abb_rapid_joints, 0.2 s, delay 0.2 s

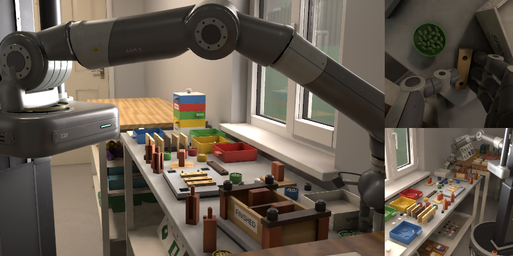R joints -15 75 16 50 -24 62 -88, 737 321 775, -1 18 -98, -8 98 18, 21, tips 0 7 164, 30 52 178, 0 52 178, -30 51 179. Torso joints 778. Base. Camera 752 -580 1176, -47 87 -18, 88 47 0
MoveAbsJ [-14.9,74.9,16.3,49.8,-24.3,62.4,-88.3], vmax, fine, tool0;
g_MoveTo 21.4;
Set_thumb [0.0,7.2,164.0];
Set_index [30.3,52.1,178.2];
Set_middle [0.0,51.9,178.3];
Set_ring [-30.3,51.5,178.7];
Set_torso [778.2];
Set_base [0.0,0.0,0.0];

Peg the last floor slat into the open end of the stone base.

MoveAbsJ [-14.9,75.0,16.3,49.7,-24.4,62.4,-88.4], vmax, fine, tool0;
g_MoveTo 0.0;
Set_thumb [0.0,4.9,166.1];
Set_index [30.3,33.2,177.9];
Set_middle [0.0,32.4,178.0];
Set_ring [-30.3,31.2,177.4];
